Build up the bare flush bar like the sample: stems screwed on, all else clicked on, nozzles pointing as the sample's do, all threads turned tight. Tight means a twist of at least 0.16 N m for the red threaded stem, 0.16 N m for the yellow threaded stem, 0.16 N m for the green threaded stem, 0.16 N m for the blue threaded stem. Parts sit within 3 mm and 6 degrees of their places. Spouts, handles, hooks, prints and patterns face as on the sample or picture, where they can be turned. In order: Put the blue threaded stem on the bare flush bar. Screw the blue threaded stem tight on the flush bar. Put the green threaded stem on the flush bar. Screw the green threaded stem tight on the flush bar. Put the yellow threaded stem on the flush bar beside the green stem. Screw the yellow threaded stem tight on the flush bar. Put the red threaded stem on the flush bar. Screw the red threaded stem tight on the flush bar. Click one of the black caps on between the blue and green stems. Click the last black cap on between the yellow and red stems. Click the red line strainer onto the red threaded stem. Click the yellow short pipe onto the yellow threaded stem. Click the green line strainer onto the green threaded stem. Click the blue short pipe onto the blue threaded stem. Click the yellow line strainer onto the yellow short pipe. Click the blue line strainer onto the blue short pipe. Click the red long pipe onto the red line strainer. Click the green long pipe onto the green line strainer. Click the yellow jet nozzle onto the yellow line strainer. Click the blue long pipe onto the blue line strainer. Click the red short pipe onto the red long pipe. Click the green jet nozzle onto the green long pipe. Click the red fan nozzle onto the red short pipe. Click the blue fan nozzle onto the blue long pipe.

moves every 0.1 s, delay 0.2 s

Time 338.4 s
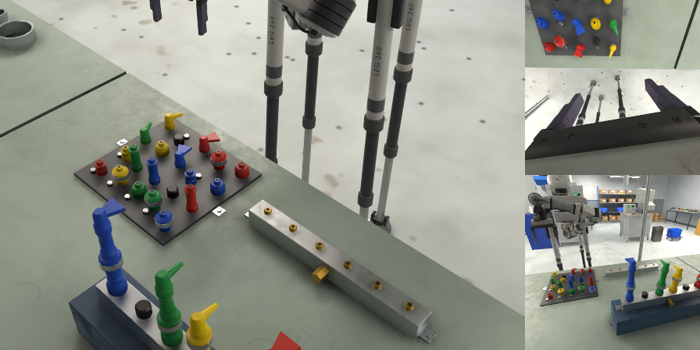C543 R460679568499600501413499550110e536647528

hold
B501501499
B502505498
B504510495
B507516493
B509521491
B511525489
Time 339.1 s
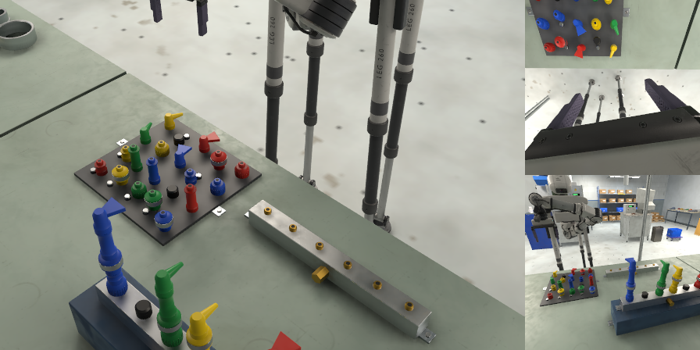C543 R461679568499600501414499550110e537647526

B512529486
B514533484
B516536483
B517538483
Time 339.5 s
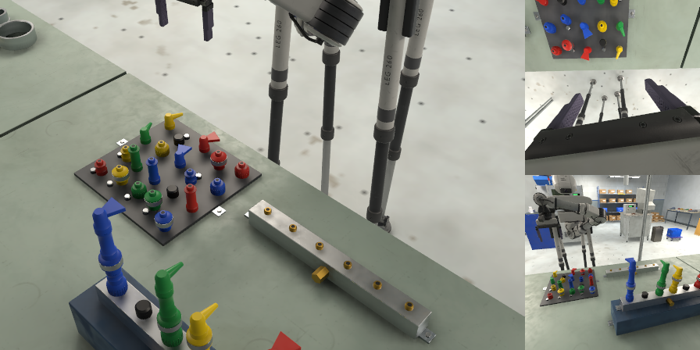C543 R465679562499600501415499553110e539647518

B518540482
B518542481
B519543480
B519543480
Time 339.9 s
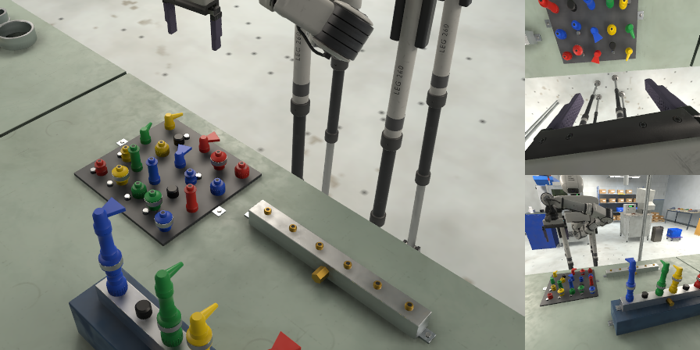C543 R470679553499600501418499558110e542647505

B519542480
B518541481
B517539482
B516537483
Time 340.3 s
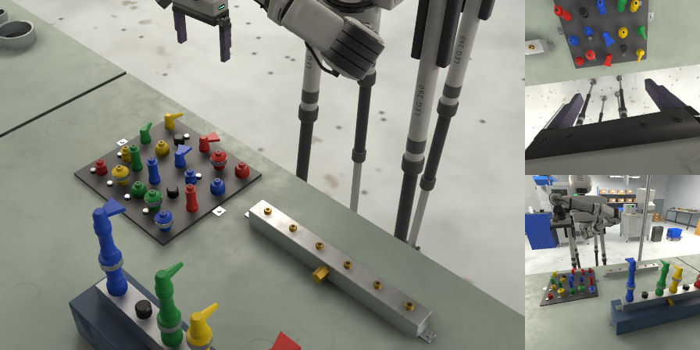C543 R476679542499600501422499562110e545647490

B515534484
B514531485
B512527487
B510523490
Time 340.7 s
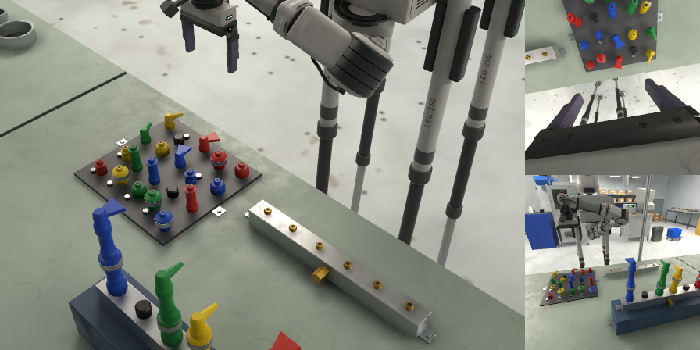C543 R480679532499600501425499566110e546647477

B507518492
B505513494
B503508496
hold
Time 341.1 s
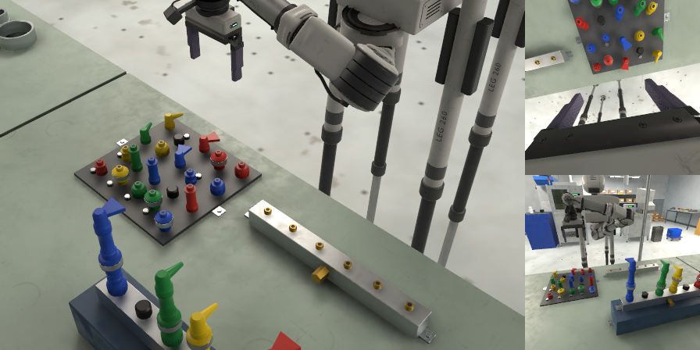C543 R483679526499600501427499569110e547647469

hold
R500500500500500500460
R500501495499500500460
R500504489499500499460
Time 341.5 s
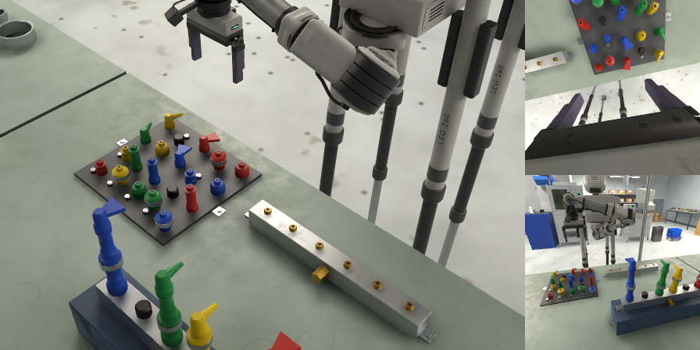C543 R483679525499600501428499569110e547647468

R499515484500499499500
R498528480
R499537477500499500460
R499541476499499500464
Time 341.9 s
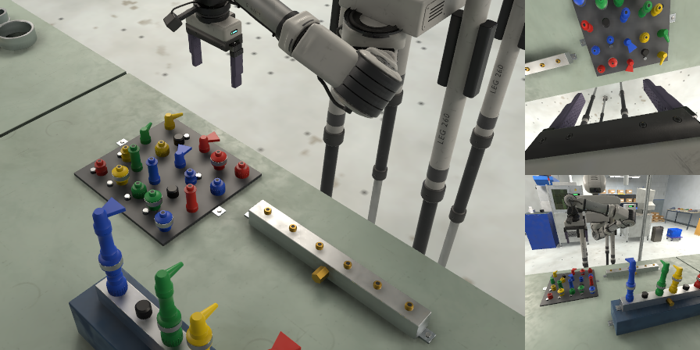C543 R483682521500600500428500569097e548650466

R499543477
R499543478500499500500
R499544480500498501500
R499544483
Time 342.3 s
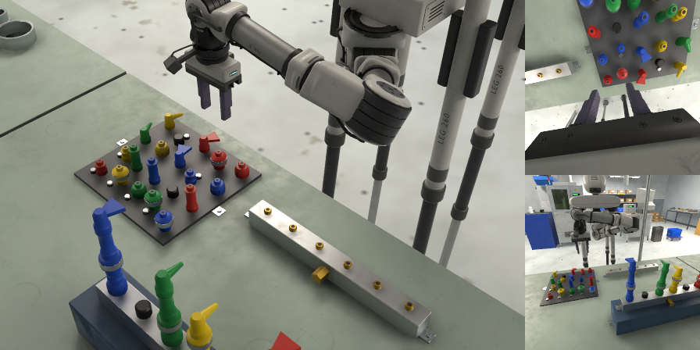C543 R482699511501600500427501568047e553661461

R499544487500499500500
R499542490500499500500
R500533493500499500500
R501522497
